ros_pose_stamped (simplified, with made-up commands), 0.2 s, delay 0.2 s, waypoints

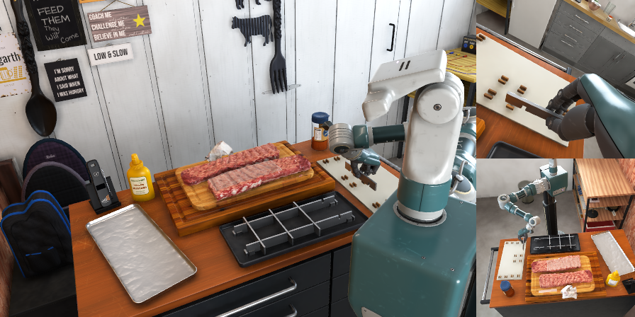R 388 -500 111, 15 -16 -98, -47 -88 7, 0, tips 15 39 124, 24 54 126, 6 54 126, -10 41 57, -22 41 52. Base. Camera -113 578 826, 61 -63 -48, -74 -67 -8
pose: {position: {x: 0.3879, y: -0.5002, z: 0.1106}, orientation: {x: 0.965, y: -0.240, z: 0.091, w: 0.060}}
gripper: {position: 0.0000}
thumb: {thumb_x: 0.0153, thumb_y: 0.0390, thumb_z: 0.1240}
index: {index_x: 0.0243, index_y: 0.0535, index_z: 0.1258}
middle: {middle_x: 0.0065, middle_y: 0.0542, middle_z: 0.1257}
ring: {ring_x: -0.0102, ring_y: 0.0410, ring_z: 0.0568}
little: {little_x: -0.0216, little_y: 0.0412, little_z: 0.0517}
base: {forward: 0.0000, left: 0.0000, turn_left: 0.000}

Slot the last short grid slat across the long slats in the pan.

pose: {position: {x: 0.4073, y: -0.4178, z: 0.1174}, orientation: {x: 0.965, y: -0.239, z: 0.087, w: 0.062}}
thumb: {thumb_x: 0.0170, thumb_y: 0.0550, thumb_z: 0.1182}
index: {index_x: 0.0218, index_y: 0.0440, index_z: 0.1222}
middle: {middle_x: 0.0060, middle_y: 0.0450, middle_z: 0.1214}
ring: {ring_x: -0.0101, ring_y: 0.0429, ring_z: 0.0559}
little: {little_x: -0.0214, little_y: 0.0417, little_z: 0.0512}
base: {forward: 0.0001, left: 0.0001, turn_left: 0.000}
